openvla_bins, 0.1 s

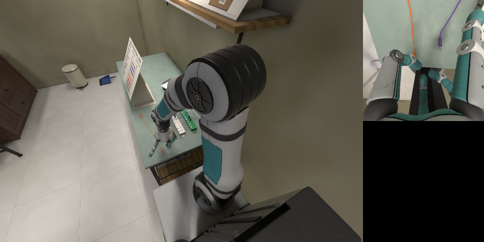R -92 130 784, 0 62 78, 90 34 -26, 21, tips 0 -19 132, 109 -35 133, 11 15 132, -11 15 132, -108 -35 133. Base. Head -25 51. Camera 780, 0 -63 -78

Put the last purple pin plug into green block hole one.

133 124 130 128 108 103 41 128 128 128 128 128 128 128 128 128 128 128 128 128 128 128 128 128 128 128 128
